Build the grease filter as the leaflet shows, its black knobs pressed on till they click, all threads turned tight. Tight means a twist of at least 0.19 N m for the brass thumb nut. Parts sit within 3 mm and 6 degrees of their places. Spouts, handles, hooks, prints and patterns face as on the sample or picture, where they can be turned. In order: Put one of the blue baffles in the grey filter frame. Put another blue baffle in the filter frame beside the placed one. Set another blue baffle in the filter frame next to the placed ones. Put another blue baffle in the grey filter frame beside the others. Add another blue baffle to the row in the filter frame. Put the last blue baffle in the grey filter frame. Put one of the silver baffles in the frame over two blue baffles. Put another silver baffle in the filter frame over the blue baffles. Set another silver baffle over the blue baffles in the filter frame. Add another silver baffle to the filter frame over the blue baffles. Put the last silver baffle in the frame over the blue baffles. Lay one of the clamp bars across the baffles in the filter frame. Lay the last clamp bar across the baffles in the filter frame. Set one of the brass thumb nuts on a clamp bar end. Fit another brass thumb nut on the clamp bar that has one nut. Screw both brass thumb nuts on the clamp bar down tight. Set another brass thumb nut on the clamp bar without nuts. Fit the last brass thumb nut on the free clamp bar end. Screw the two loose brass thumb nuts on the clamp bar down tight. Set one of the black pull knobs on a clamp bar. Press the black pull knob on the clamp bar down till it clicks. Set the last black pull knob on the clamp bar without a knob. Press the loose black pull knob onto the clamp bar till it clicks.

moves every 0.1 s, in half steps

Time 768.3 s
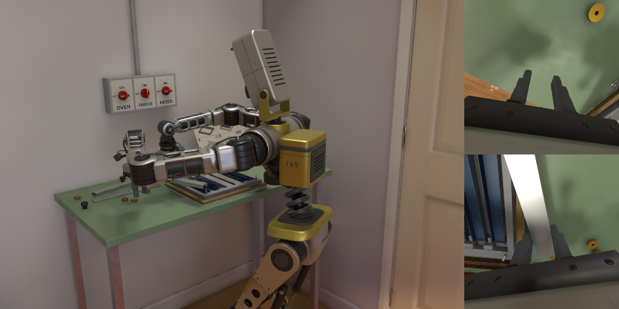C516 R431642676500600500444500417030e497581705 L407642635500600500557500582035e426596566

B500500426
R500500500 B500500430
B500500437
B500500447
B500500459
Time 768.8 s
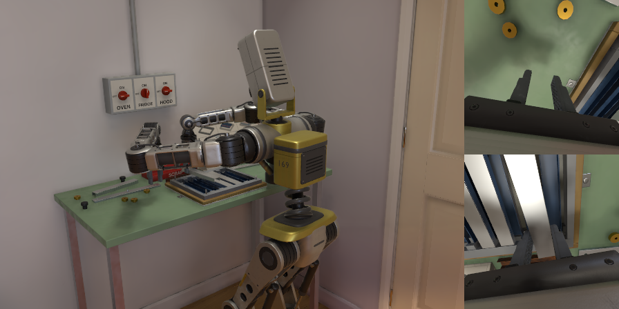C516 R449643702500600500426500433030e520581713 L416642667500600500575500566035e418596596

R498500498 B500500473
L500500498 B500500488
R497500496 L497500496
hold
hold
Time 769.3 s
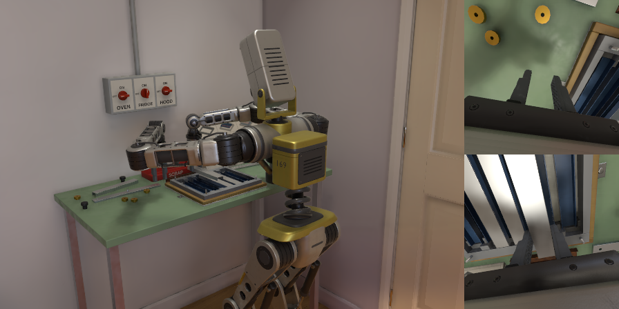C516 R453643705500600500423500437030e524581713 L419642673500600500578500562035e417596602

hold
R506510503495502497500
R513518504491502493500
R513522506489504493500
R511518505491502495500
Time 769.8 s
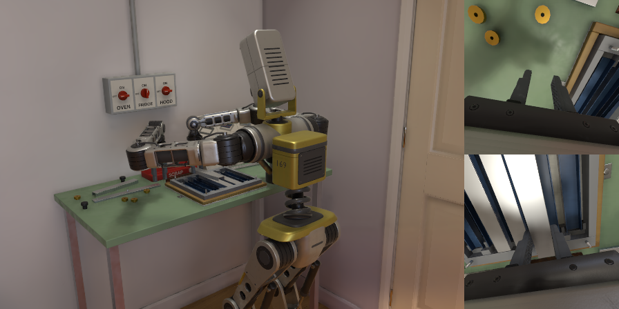C516 R455646706504600495422500438030e525583714 L419642673500600500578500562035e417596602

R506510503495502497500
hold
hold
R500500498
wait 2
R502508498
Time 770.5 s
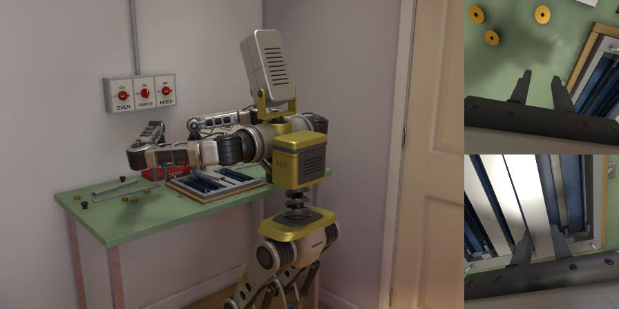C516 R456647707505600493421500439030e525584714 L419642673500600500578500562035e417596602

R502518498
R502524500
R500522500
R498518502
R495512507502498502500
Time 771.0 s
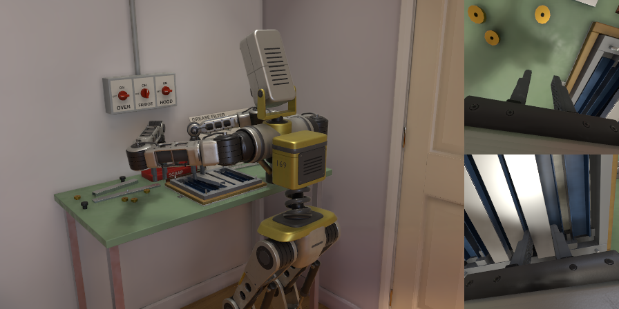C516 R456652707505600493421500439030e524587714 L419642673500600500578500562035e417596602

R495510505505500503500
R498510500507500505500
R502512500509500507500
R504510497507500505500
R502506498
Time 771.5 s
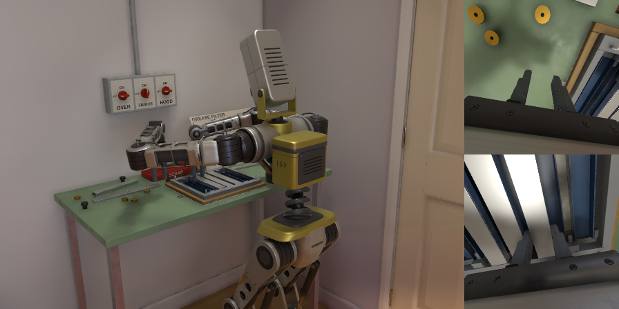C516 R455655707500600499421500438030e526587716 L419642673500600500578500562035e417596602

hold
hold
R502498500500500500500
hold
hold
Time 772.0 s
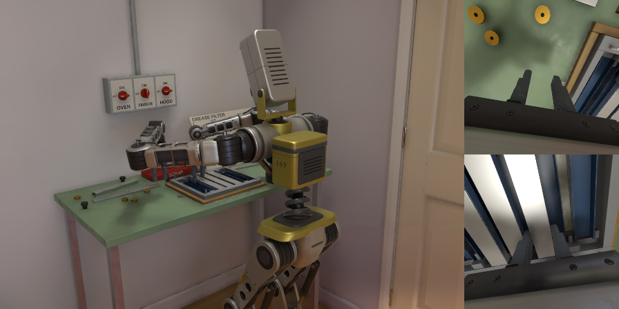C516 R456656707500600500421500439030e526587716 L419642673500600500578500562035e417596602

R500500498500498500510
R500500498500498500504
R500500500500500500500
hold
R500498502
R500480500
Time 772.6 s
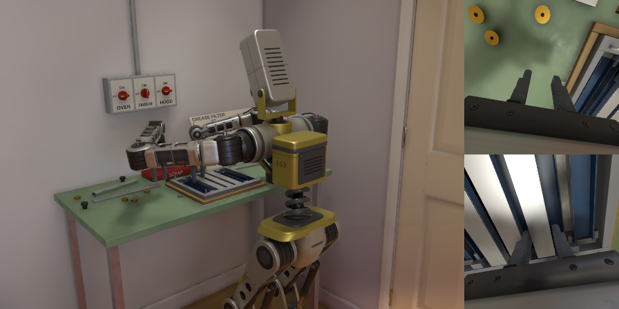C516 R456656707500600500421500438034e526587716 L419642673500600500578500562035e417596602

R504458501
R524440511
R549440522500502500521
R577458532
R594482538500504500500
